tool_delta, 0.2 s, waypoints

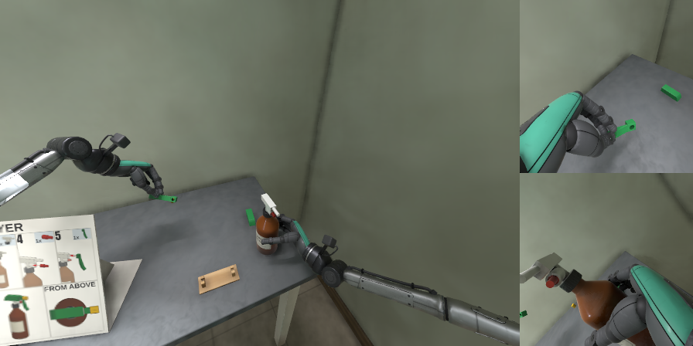R 28 477 382, -97 8 22, 22 -1 98, 92, tips 15 -6 125, 21 101 126, 4 100 125, -12 101 122, -28 100 104. L -318 360 422, 37 92 -15, -5 -15 -99, 0, tips 15 -40 124, 24 -51 125, 5 -55 125, -10 -43 56, -22 -42 51. Base. Camera 1444, 0 56 83, 100 0 0

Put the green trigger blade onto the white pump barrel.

R500501500500500500497t500502500i500501500m500497500r500498500l501484505 L500500500500500500501t495487495i499503499m500510495r500500499l501501501 B500500500
